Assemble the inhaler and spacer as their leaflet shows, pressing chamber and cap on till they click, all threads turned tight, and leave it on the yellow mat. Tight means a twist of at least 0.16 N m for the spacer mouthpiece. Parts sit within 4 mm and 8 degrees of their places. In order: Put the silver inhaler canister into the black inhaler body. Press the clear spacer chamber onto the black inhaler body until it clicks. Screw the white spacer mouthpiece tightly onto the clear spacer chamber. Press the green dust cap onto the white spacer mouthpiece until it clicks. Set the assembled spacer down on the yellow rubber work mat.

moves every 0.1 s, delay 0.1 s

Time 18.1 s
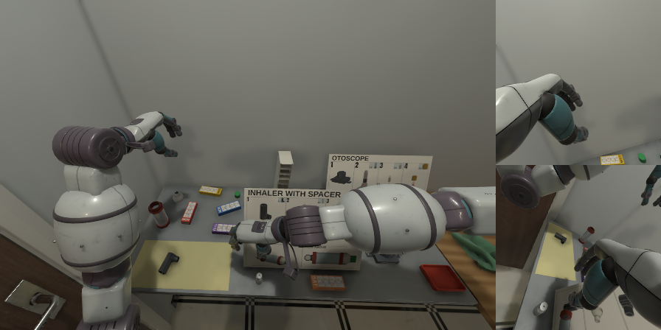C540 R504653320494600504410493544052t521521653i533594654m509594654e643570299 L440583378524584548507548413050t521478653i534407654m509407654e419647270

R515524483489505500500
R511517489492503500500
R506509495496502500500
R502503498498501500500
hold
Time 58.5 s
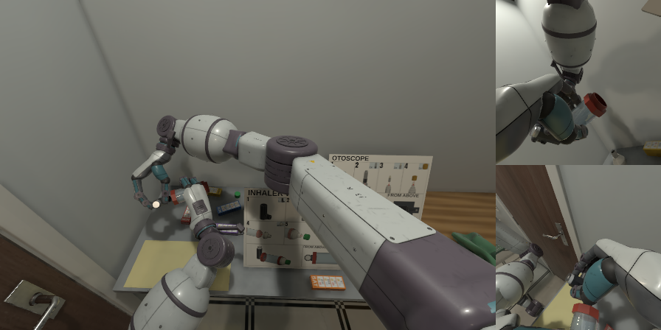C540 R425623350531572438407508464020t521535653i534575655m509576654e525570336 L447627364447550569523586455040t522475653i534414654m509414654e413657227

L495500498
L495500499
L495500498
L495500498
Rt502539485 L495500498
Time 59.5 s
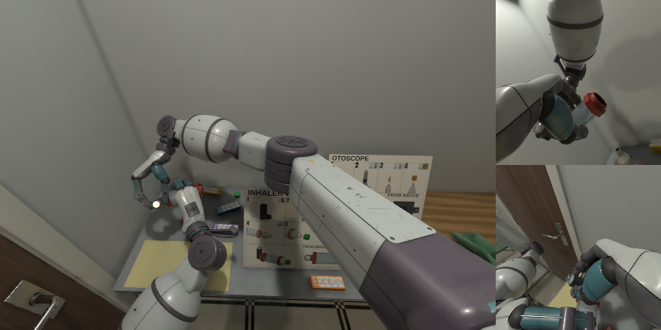C540 R425623350531572438407508464020t520535653i534575654m509576654e525570336 L442627362447550569523586455040t522475653i534414654m509415655e409656224

hold
R500500501501503499500e506495503
R500501502502506497500 L498500499
R501501502503508495500
R501502502503508495500 L497500499
R501501503503508495500t505538486 L497499498
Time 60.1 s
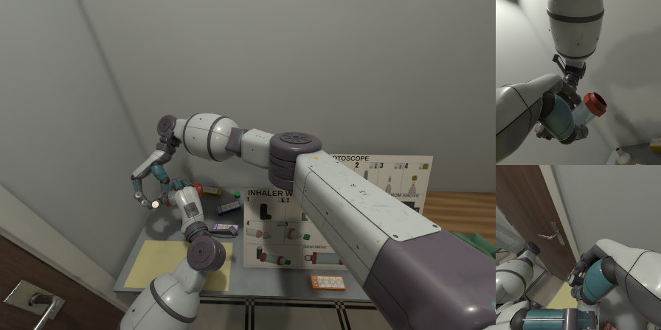C540 R425623350529573438405514472020t519536653i534575654m509577655e529568338 L442627362448550569523586455040t523475653i534414654m510415655e408656224

R501501503503508495500 L496499498
R502501504503509495500 L495500498
R503502504503509495500t507537486i496480492m498478490 L495500498
R504502505503509495500 L495500497
R505501505503508495500t509535487m498475489 L494499497
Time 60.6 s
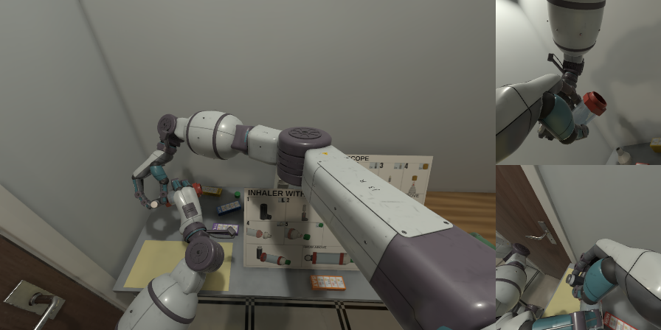C540 R424624350526573437404522486020t517537653i533576655m509580656e534565339 L441627361448550569523586455040t524475653i535414654m510415655e407655223

R506501506502505496500 Lt499462489i497519495
Rt509537486i498481493m499477490 Lt500462488
hold
hold
L496500498
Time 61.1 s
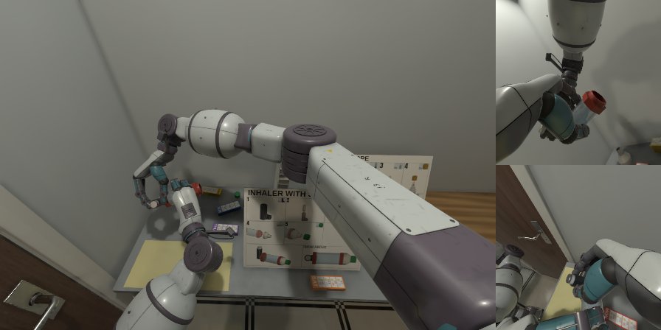C540 R424624351526573437404526491020t517539653i535577655m511582656e535565339 L441627361448550569523586455040t526474653i535413654m510415655e407655223

R503500503500500499500t508534486m497474489 L497500498
R501500502499497501500 L499499499
R499500500499495503500 L502499500
R498500499498493504500 L503499501
R498500499498494503500 L504499501
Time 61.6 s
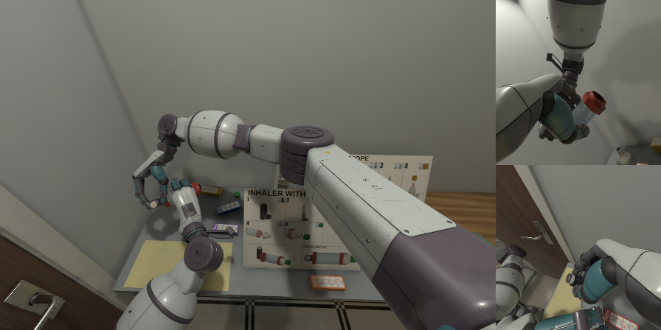C540 R424624351526573437404522486020t518538653i535576655m512580656e533566339 L441627362448550569523586455040t524474653i534414654m510415655e408656224

R498500498t507537485m496478490
Re497496500
Ri497483493m497481491
hold
R500500500
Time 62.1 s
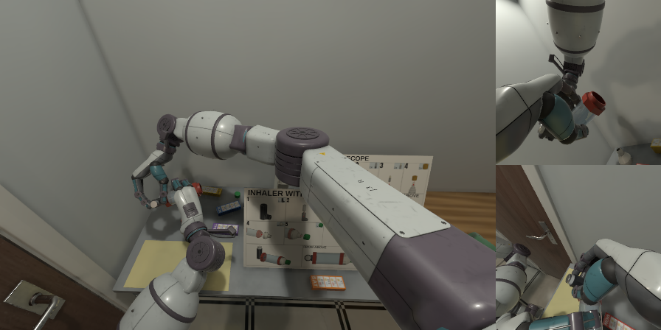C540 R424624351528573437404520481020t518536653i534575654m510578656e531566339 L441627362447550569523586455040t523474653i534414654m509415655e408656224

hold
R500500500 Lt503462488
hold
R500500500
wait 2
Rt505538485
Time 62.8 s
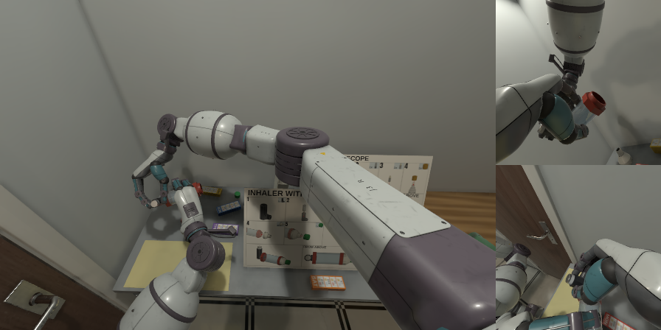C540 R424624351528573437404520481020t518536653i535575654m510578656e531566338 L442627362448550569523586455040t524474653i534414654m509415655e408656224

Rt505536487m498482492
R499500499t502518495i498492498m499491497
R498501498501501499500t501500500i500501500m500499500
R498501498t501500500m500501500
Rt501500500
Ri500501500m500501500
Rt500501499i500502500m500502500
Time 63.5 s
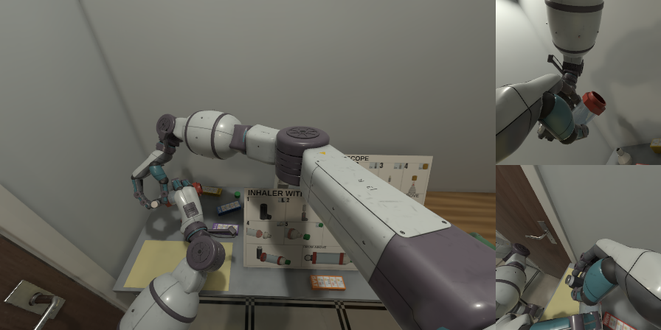C540 R424624351528573437404521482026t518532654i534576654m510579656e531566339 L442627362447550569523586455040t524474653i534414654m509415655e408656224

Rt501498499i500506500m500506500 Lt504462488
Rt502496499i500509500m500508499
R497494505t503493499i500511500m500509499
R493484513500499501500t503490499i499511500m500509499
R491478520500500501500t503491500i499509500m499507499 L500500499
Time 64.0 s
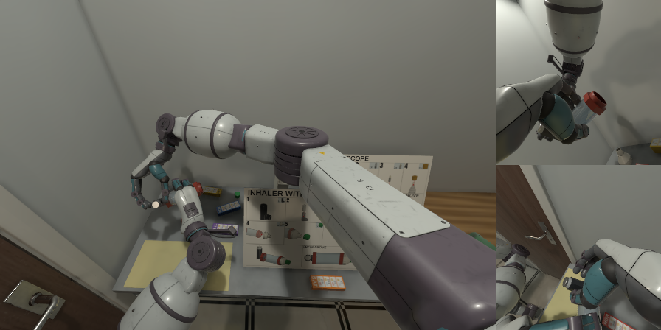C540 R422621353528573437404521482045t521524652i534589654m510590655e528565338 L442627362447550569523586455040t526474653i534414655m509415654e408656224

R491481522501502500500t501497501 L498502499
R492490523503506499500t500501501 L498504499500500499500
R492498523505509498500e494489500 L497504499500499499500
R494507523507512497500e502491502 L497505498500499499500
R495514522509514497500e509494503 L497506497501499499500
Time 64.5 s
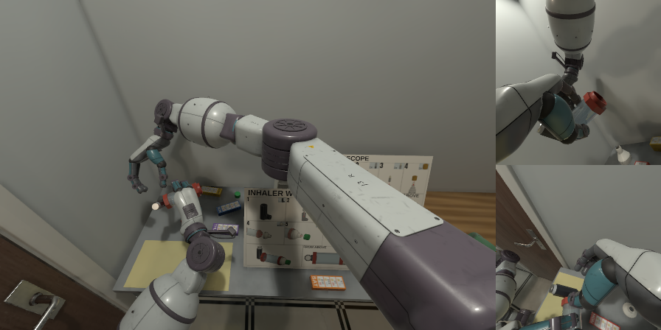C540 R418617364522576439403524494053t522521653i533594654m509594654e523559338 L441629361447550568524586455040t526474653i534414655m509415654e408656223

R495517523510516497500e514497504 L496507497501498499500
R495518523510517497500e514496504 L496507497501498499500
R495520522510517497500 L496508497500498499500
R494520522510518498500e513503502 L495507497500499499500
R494520522510518498500e511507501 L495508497500499498500
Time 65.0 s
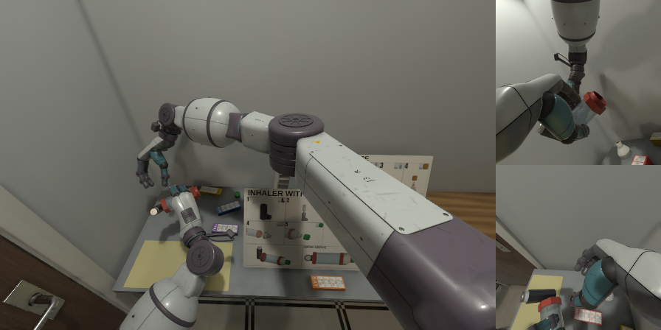C540 R414627376510584447408528526053t522521653i533594654m509594654e527559339 L438632360447551568527586457040t526474653i534414655m509415654e408656220

R494520522510517497500e509511500 L495508497501498498500
R494519521510517497500e507508501 L496507498
R495520520511517497500e507506501 L496507498500498499500
R497519518511517497500e507504500 L495506498500498499500
R499520515510517497500e506507499 L495508497501498499500t501461488m498518493
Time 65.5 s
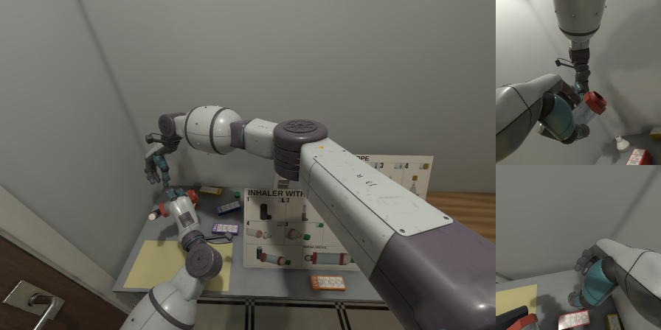C540 R412637387502592460422526557053t522521653i533594654m509594654e530562339 L436636358446552567531586459040t526474653i534414655m509415654e409656218

R500521513510517497500e507510499 L495509496501499499500
R501521513510517497500e506511499 L496508496500499499500
R501521512511517497500e503512498 L496507497500498498500
R502520512511517497500e500514497 L496507498
R501521511510517497500e497517495 L496507498501498499500
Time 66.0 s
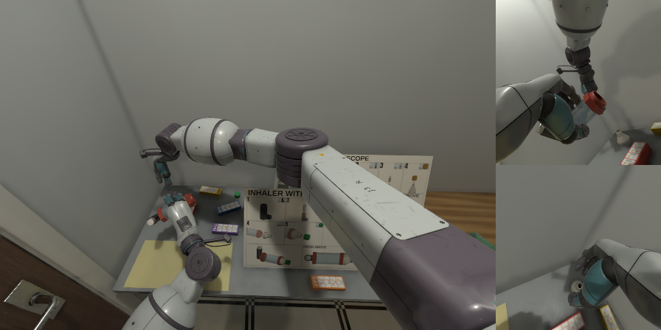C540 R412647395497597476444518581053t522521653i533594654m509594654e531568338 L434640357446552566534585461040t525474653i534413655m508415655e409656216

R501522511510517497500e493520494 L495508497
R500522511510517496500e490522492 L495508497500498499500
R500520512510517496500e487523491 L495508497500498498500
R500520510510516497500e486525489 L496508497
R501517509509514497500e486520490 L496505498501499499500
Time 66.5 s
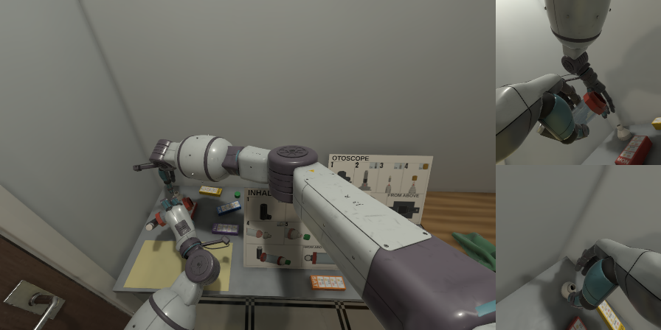C540 R412658401498600492471507595053t522521653i533594654m509594654e526579334 L432645355445553565537585462040t525474653i534414655m508415655e409656213

R501511507507510498500e488511492 L497503499
R500509503504506498500 L499503499
R500505502503503499500 L499501499
hold
hold
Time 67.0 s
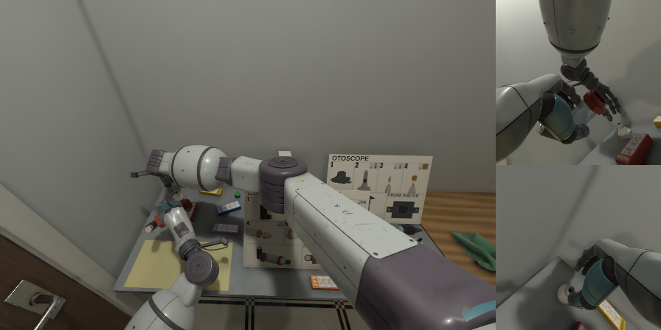C540 R413662404500600499481501598053t522521653i533594654m509594654e522583332 L431646355445553565538585463040t525474653i534414655m508415655e409656213

hold
hold
R501502499t499501500
R503506497t499504500i500497500m500497500
R505512495t500506500i500495500m500496500
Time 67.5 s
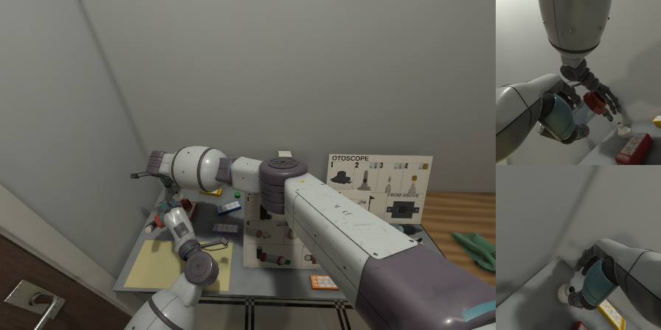C540 R413662404500600500481500598051t521522653i533594654m509594654e523583332 L431646355445553565538585463040t525474653i534413655m508415655e409656213

R504518496t500505500m500496500
R502521499500501500500t500505500i500496500m500496500 Lt500462488m500518493
R500518500t500504500i500496500m500496500 L500500500
R500514500t500504500i500496500m500496500
R500508500t500504500i500496500m500496500
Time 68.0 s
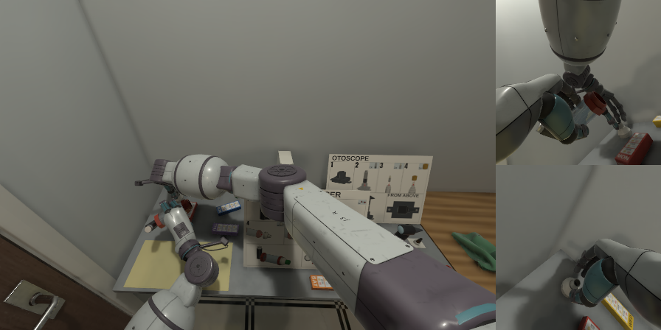C540 R414671403500600500482500598037t522530653i533586654m509587654e522588329 L431646355445553565538585463040t524474653i534414655m509415655e409656213

Rt500504500i500496500m500496501
R500500499t500504500i500496500m500496500
Rt500505500i500496500m500496500
Ri500496500m500495500
Rt500505500i500496500m500496500
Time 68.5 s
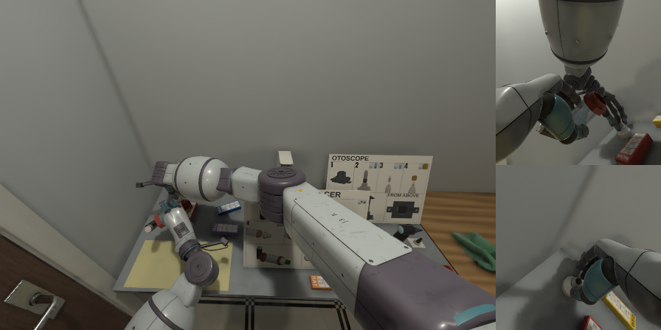C540 R414672403500600500482500598024t522536653i533580654m509581654e522589329 L431646355445553565538585463040t524474653i534414655m509415655e409656213

Rt500505500i500496500m500495500
Rt500505500i500496500m500495500
Rt500505500i500495500m501495500
Rt499500500i500495500m501500500
Rt500505499i500499500m500498499
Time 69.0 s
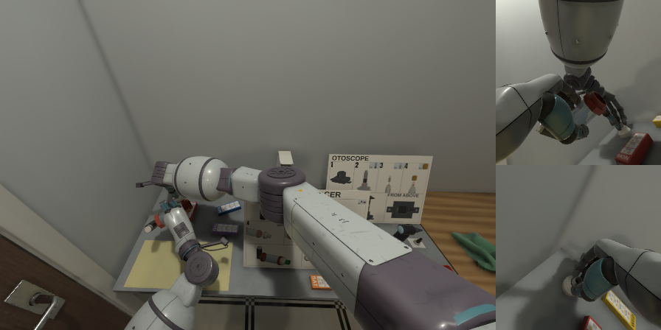C540 R414672403500600500482500598015t522540654i534575655m509576655e522588329 L431646355445553565538585463040t524474653i534414655m509415655e409656213

Rt501513496i499496498m499495497
Rt502517495i499495498m499493497
Ri499494498
Ri499493498m500491497 Lt502462488
R500493500500499500500t502517495i498491497m500491497
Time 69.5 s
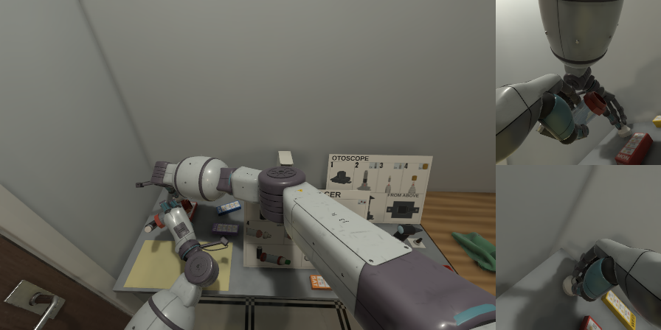C540 R414672403500600500482500598012t522543653i534575655m509574654e522588329 L431646355445553565538585463040t524474653i534414655m509415655e409656213

R500478500t502515495m500493497 L500498500500499499500
R501465499501497501500 L500496501501498499500
R502461498501494503500t502517495i499491497 L501494501501497499500
R503462496501490504500t502519494i499490497m499492497 L501492501501496498500
R503460495502487505500t502520493m499491497 L501488502501495497500
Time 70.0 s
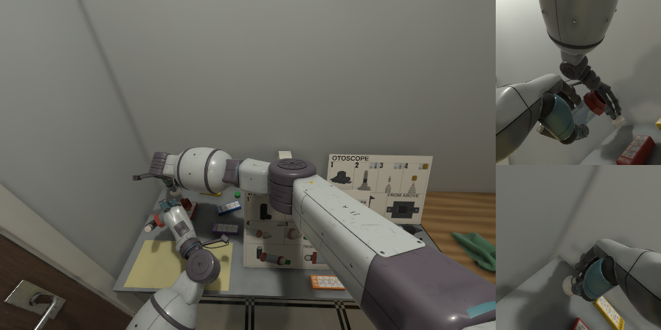C540 R414657402497600502474498596011t522543653i534575655m509574654e531583334 L430644355444553563541584465040t524474653i534414655m509415655e412657214

R503459493503484507500i498489496e538485512 L501486502502494496500
R504459492503482508500e540485510 L501485502502493496500
R505459493503482508500e539485509 L501484503502492496500
R505458493504482508500e536485506 L500482503502492497500
R504459493503481508500e534485505 L500484502502492497500
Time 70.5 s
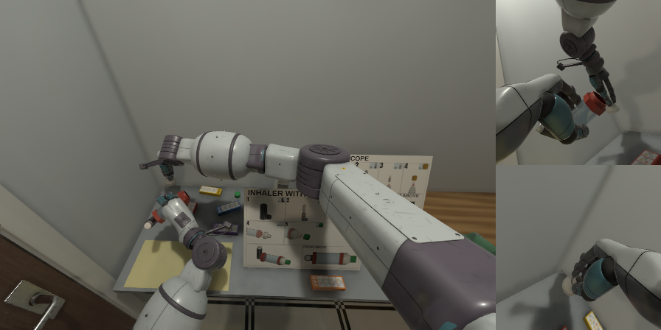C540 R416636398484599506448487584010t521544653i534575654m508573654e549576338 L430636356440555558551582474040t524474653i534414655m509415655e422660220

R504458493503481508500e531484504 L500483503502493496500e514502519
R504459493503481508500e529483504 L500484503502492496500e504500525
R504460493503481508500e526483503 L500484503502492496500e501499527
R504460493503481508500e524482503 L500484502502493496500e508500522
R505463492503481508500e522482502 L501485501503494496500e514501515
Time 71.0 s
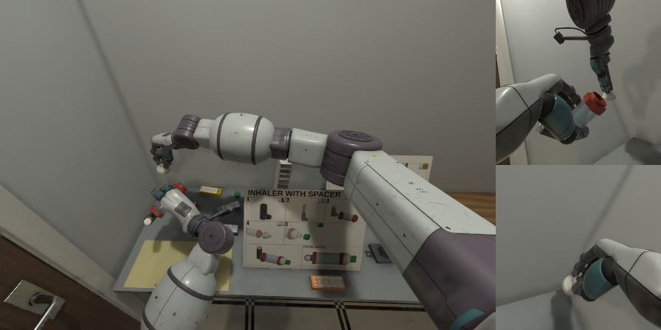C540 R417615394470595504426474562010t521544653i534575654m508573654e563567340 L430628357437558552559579484040t524474653i534414655m509415655e426660231

R507468490502481508500e520487500 L500487499504494496500
R510472489502481507500e518495498 L499488497504496496500
R512479488501481506500 L499492495505498496500
R513485486501481505500t504519493 L498494493506499496500t503462488
R513488485501480505500 L497494492507499496500
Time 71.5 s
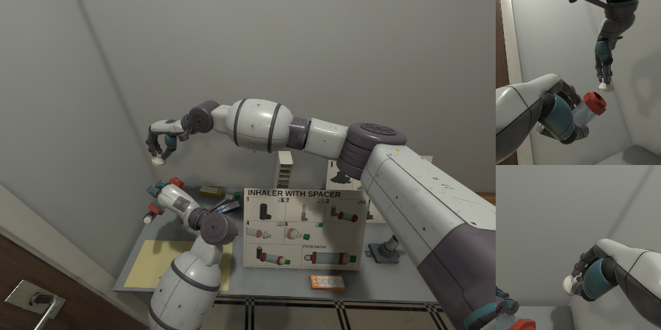C540 R422602388459591496413463533010t521544653i534575654m508573654e572566339 L430623356439558554566575494040t524474653i534414655m509415655e431661232

R514488485501480505500 L497493491507499496500
R514489484500480505500 L498494491507499496500
R514489484500480505500 L498495491507499496500
R513490483500479504500 L498495491507500496500
R513489484501480504500 L498495492507500497500
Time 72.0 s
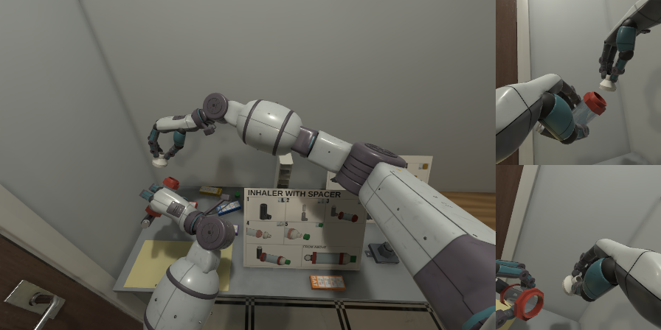C540 R429596379455588484411455501010t522543653i534575654m508573654e573578336 L429620351442555560571570504040t525474653i534414655m509415655e431661228

R513489483501480504500e492508499 L498494492507500496500
R513489484501480504500e491504500 L498495492507499496500
R513489484500479504500e488503501 L498495491506500496500
R513489484500479504500e487502502 L498495491506500496500
R512490484500480504500e486500502 L498495491507500496500
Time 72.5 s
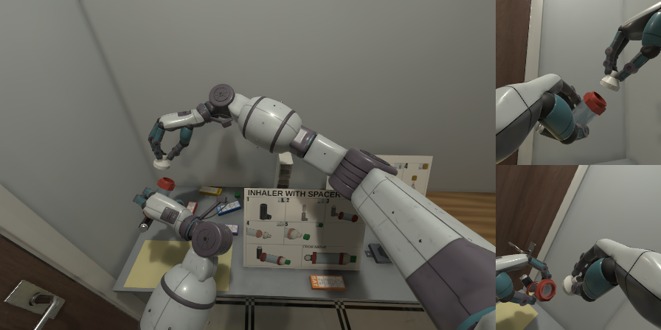C540 R436589370456585471420448470010t522544653i534575654m508573654e569580336 L428617347446552567576564512040t525474653i534414655m509415655e430661224

R512490483501480504500 L498495492507499496500
R511491483501481503500 L498495492507499497500
R508496484501483503500 L498496493506500497500
R503501486500487502500i497488496 L499497495504500497500
R500506488500491501500 L499497497503500498500
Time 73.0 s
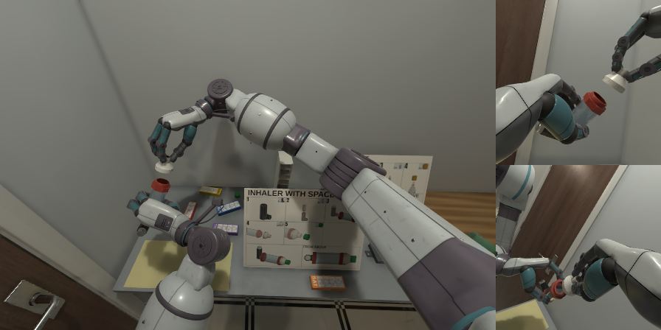C540 R441586362461583460436444447010t522543653i534575654m508573654e563581336 L427615344449547572580557519040t525474653i534414655m509415655e431661220

R497508491
R497508495499498500500t502513496i498490497m500495498
R498505498m500496498
R499503499
hold
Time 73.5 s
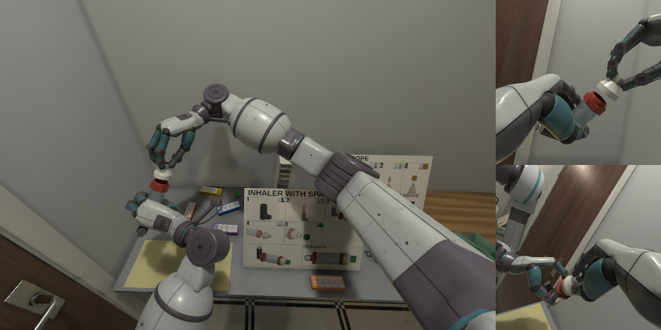C540 R440589359462582458438444445011t522543653i534575655m508573654e562583336 L427615344449547573580557519040t525474653i534414655m509415655e431661220

hold
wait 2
R501501500
R501503499499501502500
R501505498498501504500
R501506497498501504500
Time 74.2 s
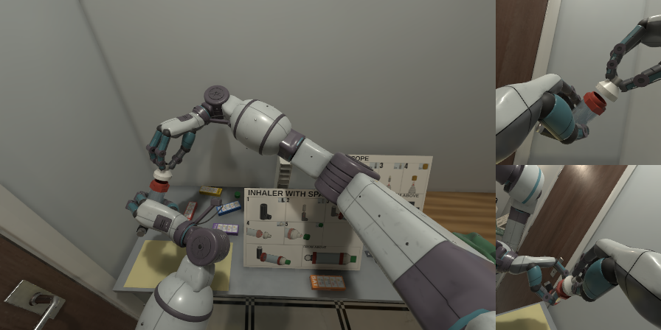C540 R440590358460581457439441446011t522543653i534575655m508573654e562585335 L427615344449547573580557519040t525474653i534414655m509415655e431661220

R501505497498501504500e505507497
R500505497e504506497
R499506497499500502500e502506497
R498506497
R498505497500500501500
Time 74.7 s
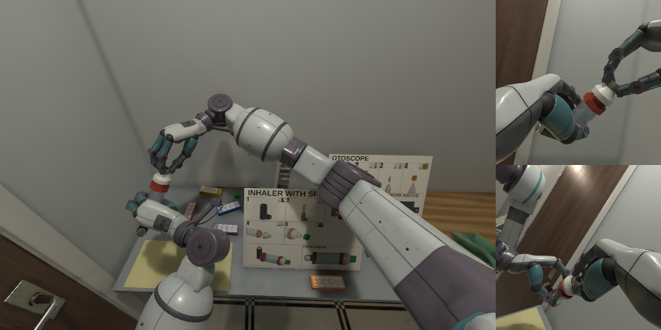C540 R440593357456578456442438448011t522543653i534575655m508573654e564589333 L427615344449547573580557519040t525474653i534414655m509415655e431661220

R498504497
R499504498
R499503499t501514496
Rt501516495i498489496m500494498
Rt502518494i498488495m500493497
R500500500t502520493i498487495 L500500500
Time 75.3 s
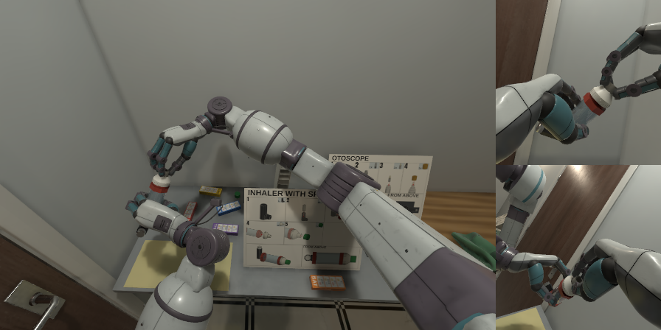C540 R439594356455578456442437448010t522543653i534575654m508573654e564590333 L427615344449547573580557520040t524474653i534414655m509415655e431661220

hold
Ri498488496
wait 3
R500500499492516492500
R501500499484531484500
R503499498481539481500e559491493 Li497521494m499518494
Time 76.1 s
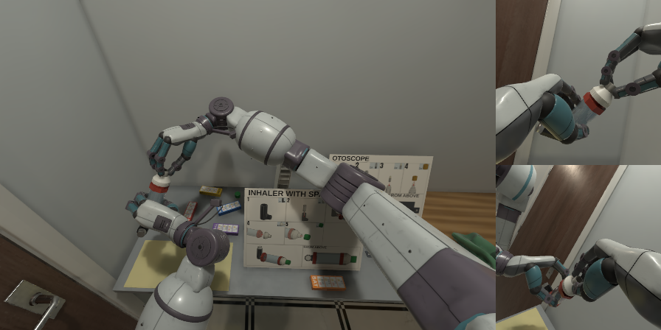C540 R439594356456579457426441468010t521543653i534575654m508573654e572590331 L427615343450547573580556519040t525474653i534414655m509415655e431661219

R503498497482538483500
R502498498484535485500e549466499
R500499498486531486500t504519494
R499498499487529487500
R499498499488527488500
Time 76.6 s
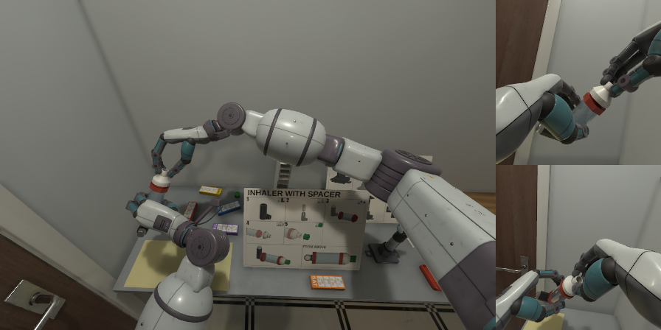C540 R439594356456581461411466530010t520543653i534574654m508574654e593572332 L427615344450547573580557519040t524474653i533414655m509415655e430661220

R500498499489524489500
R500497498489523490500e507441507
R500498498489523489500e501448506
R500498499489524488500e495460505
R499498499488525487500t505519494i497488496
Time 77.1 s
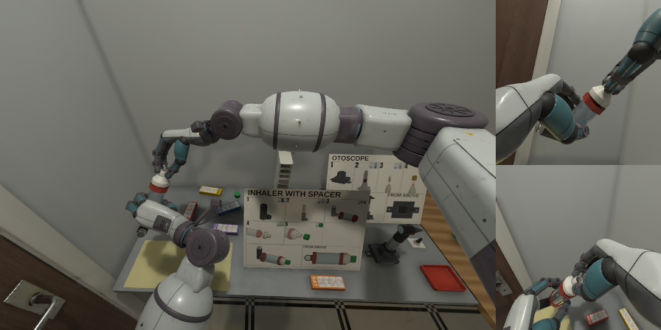C540 R439594355456582463428493569010t520543653i534574654m508573654e596547335 L427615343449547573580557519040t525474653i532414655m509415655e431661220

R499498500487527486500
R498498500485531484500
R497499500483537481500e465464509
R497499499481540479500
R496498499480541478500e448462508
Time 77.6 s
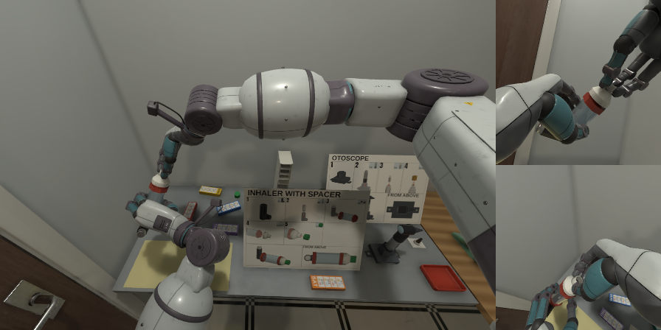C540 R439593355459584464480530593011t521543653i533575654m508573654e582532339 L427615344449547573580557520040t525474653i532413655m509415655e430661220

R497499500480540478500e444467506
R497499501480540478500
R498500501479540478500
R498500500479540477500e442486501
R498500500479540477500
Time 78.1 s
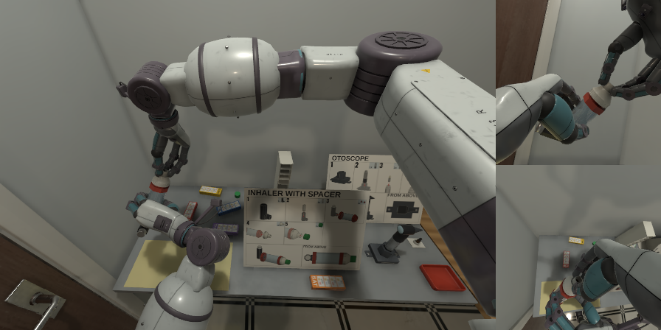C540 R438594355463585462556553563011t521543653i533575654m508573654e556521341 L427615344449547572580557519040t525474653i533414655m509415655e431661220

R497499500481537479500
R498500500487524486500
hold
hold
hold
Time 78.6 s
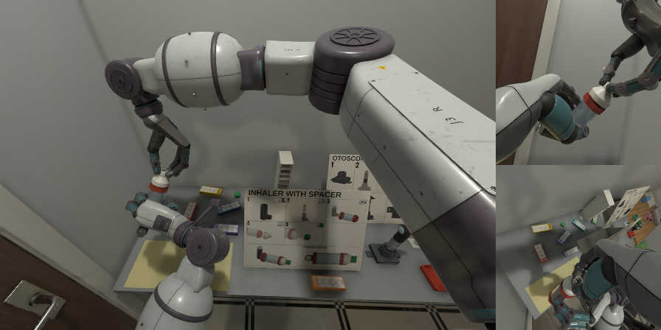C540 R438593355466585459583547529011t521543653i533575654m508573654e543521340 L427615343449547572580557519040t525474653i532414655m509415655e431661220

hold
hold
Lt501462488i499520494
R499501500
hold
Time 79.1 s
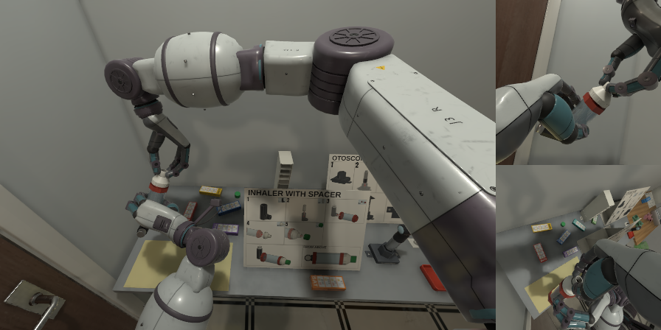C540 R438593355466585459583547530010t521543653i533575654m508573654e543521341 L427615343449547572580556519040t525474653i533413655m509415655e431661220

hold
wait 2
R499501499500499501500t503510497i499493498m500497499
R499501499500498501500t499500500i500499500m500499500
Rt500499500i500501500m500501500
hold
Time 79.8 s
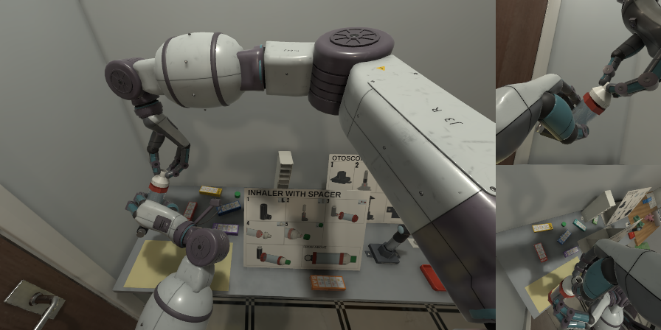C540 R438593355466585459582548531012t521542653i533576655m508574654e543522341 L427615343449547572580556520040t525474653i533413655m509415655e431661220

Rt500499500i500501500m500501500
Rm500502500
Rt500495500i499505500m500506500
R499501499502497502500t500491500i499509500m500511501
R500500499508484508500t500488500i500514499m501516501e517494500
R501499499515469515500t500488500i500516499m501519501
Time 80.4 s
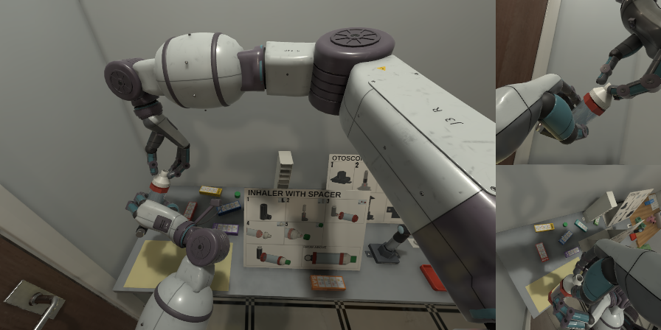C540 R437594355466585459577550540032t521533653i533587655m508584654e546521341 L427615343449547572580557519040t523474653i533414654m509415655e431661219

R503498499520460520500t500488500i500514499m501518500
R504499499521457522500t500489500i500509500m500509500e555507500
R504499499522456522500i501502501m500502500e558513499
R502499499522456522500i501499501m500498500e559521497
R502500499522456522500
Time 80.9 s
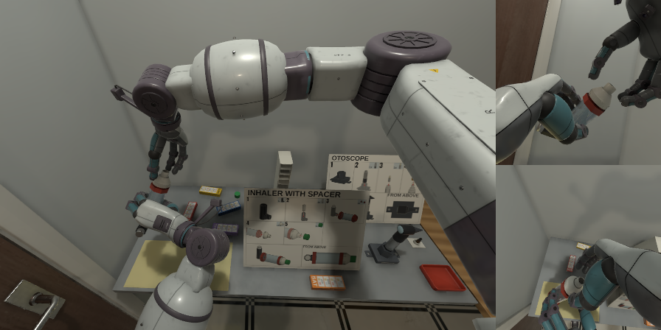C540 R438594355465586464508541591060t521519653i534599655m509599654e570525341 L427615343450547573580557519040t523474653i533414654m509415655e430661220

R502499500522457523500e557535492
R504500501521458522500
R504501501520460521500e543531490
R503500502518466519500e531522491
R501500502514472516500
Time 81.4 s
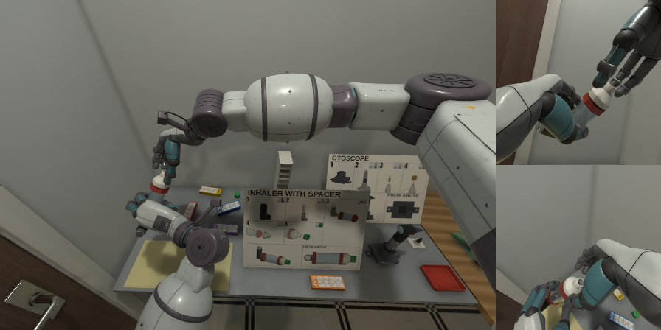C540 R438594355460586467436500577060t521518653i534599655m509598654e592539337 L427615343450547573580557519040t523474653i533414654m509415655e430661220

R501500501512476513500
R501502502511478513500e511544495
R502501503511479513500e507561493
R502502503511478512500 Lt504462488m499519492
R502501502511478512500
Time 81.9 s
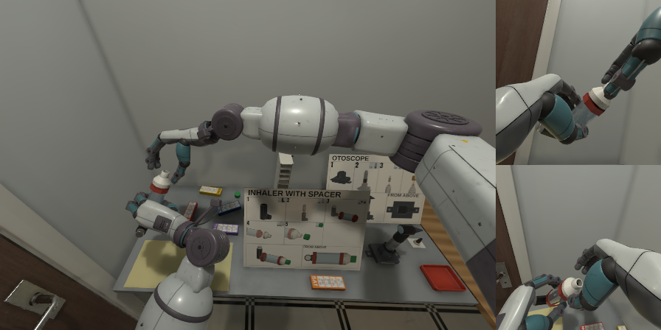C540 R439594355455583468414471542060t521518653i534599655m509598654e596561334 L427615343449547573580557519040t523474653i533414654m509415655e430661220

R500501501511477512500
R500503500512475513500
R499503501513473514500
R499505501514470515500
R498506500517466517500e453534499
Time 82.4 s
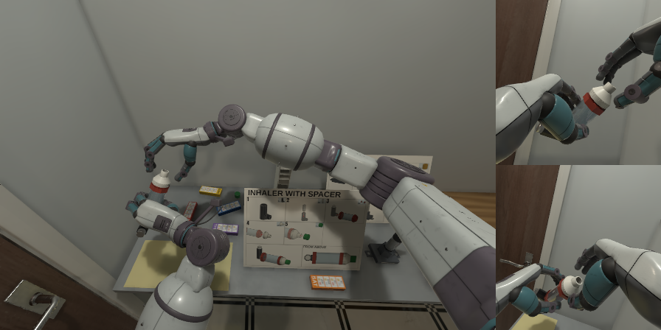C540 R438595355451580465416446493060t521518653i534599655m509598654e585587330 L427615344449547573580557519040t524475653i533414654m509415655e430661220

R497506499518463519500e447522502
R496506498514470515500e455511504
R496506498509480509500
R498505498504491503500
R500501499501496501500
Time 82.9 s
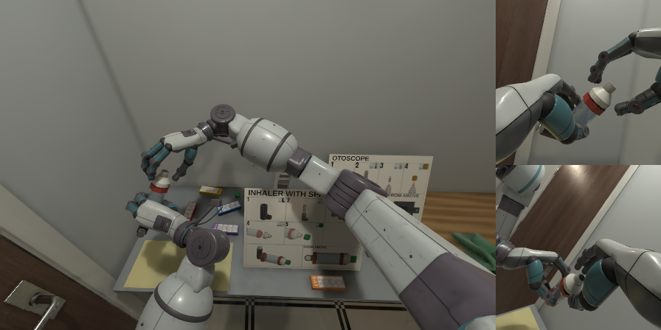C540 R437597354449576461443435450060t521518653i534599655m509598654e568594330 L427615343449547572580557520040t524475653i533414654m509415655e431661220

hold
hold
hold
hold
hold
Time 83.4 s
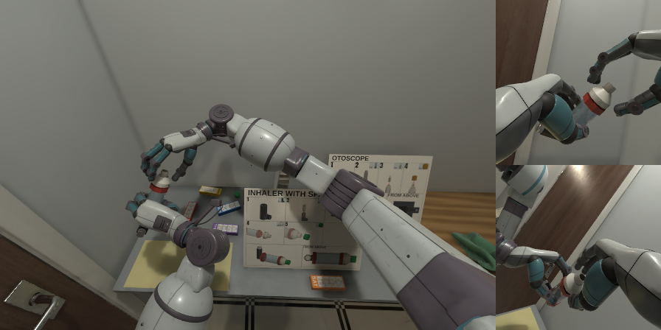C540 R437597354449576460443435449060t521518653i534599655m509598654e567594331 L427615343449547573580557519040t524475653i533414654m509415655e431661220

hold
R501500499
R501500500
R501500500
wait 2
R499503498501501500500t500504500i500496500m500497500
